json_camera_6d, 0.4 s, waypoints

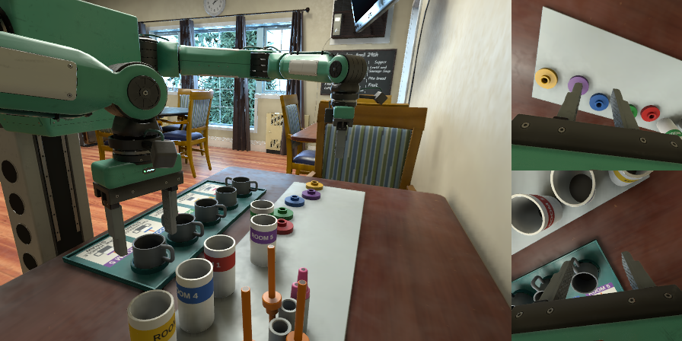R -164 97 434, -1 96 29, -64 21 -74, 71. L 224 -51 777, -2 96 28, -23 27 -93, 42. Base. Camera 326, 2 -96 -28
{"right": {"position": [-0.164, 0.097, 0.434], "rotation": [0.768, 0.195, -0.610, -0.641, 0.212, -0.738], "gripper": 0.071}, "left": {"position": [0.224, -0.051, 0.777], "rotation": [0.972, 0.083, -0.218, -0.233, 0.272, -0.934], "gripper": 0.042}, "base": [0.000, 0.000, 0.000]}

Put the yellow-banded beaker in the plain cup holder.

{"right": {"position": [-0.117, 0.124, 0.312], "rotation": [0.399, 0.276, -0.874, -0.917, 0.099, -0.387], "gripper": 0.071}, "left": {"position": [0.224, -0.051, 0.777], "rotation": [0.972, 0.083, -0.218, -0.233, 0.271, -0.934], "gripper": 0.042}, "base": [0.000, 0.000, 0.000]}
